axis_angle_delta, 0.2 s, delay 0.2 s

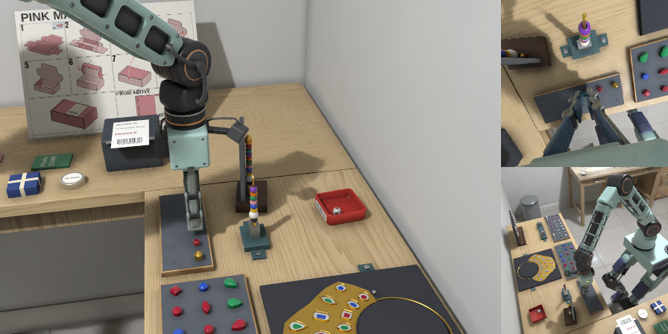R 501 96 47, -1 0 -100, -11 -99 1, 11. Base. Camera 404 -637 594, 22 82 -52, 96 -27 -2

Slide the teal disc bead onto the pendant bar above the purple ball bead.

position: 2.1 -0.8 7.5; gripper: 0.6
base: 0.0 0.0 0.0
